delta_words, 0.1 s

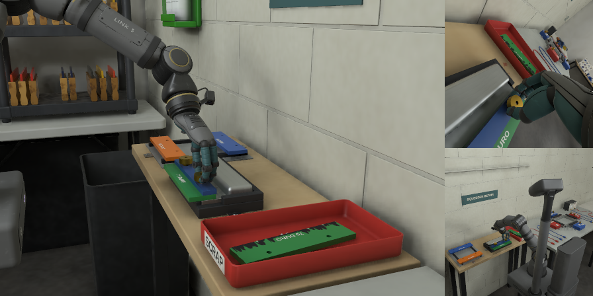R -36 281 806, 0 100 0, 46 0 -89, 18, tips 12 23 104, 21 52 105, 4 55 105. Base. Camera 342, 0 27 96, 100 0 0

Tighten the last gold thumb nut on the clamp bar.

R left 1 up 1 cw 32 close 15t504530487i497484494m501486494 B500500500
